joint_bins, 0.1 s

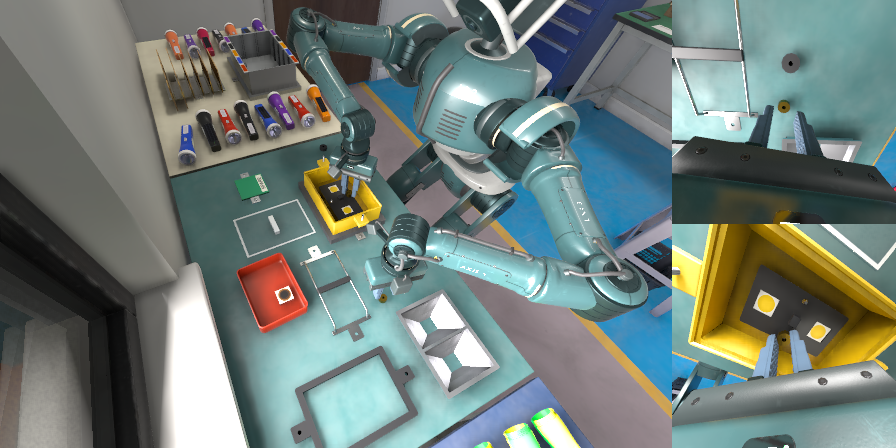R joints 103 14 -105 111 -83 74 52, 349 5 48, 0 0 -100, 67 -74 0, 18. L joints 83 66 -85 113 87 -90 126, 415 300 49, 0 0 -100, -98 19 0, 30. Torso joints 247. Base. Camera 677 506 690, -30 -52 -80, -90 44 5

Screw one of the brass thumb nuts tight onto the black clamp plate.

129 128 127 128 128 127 168 0 128 128 128 128 128 128 128 69 128 128 128 128
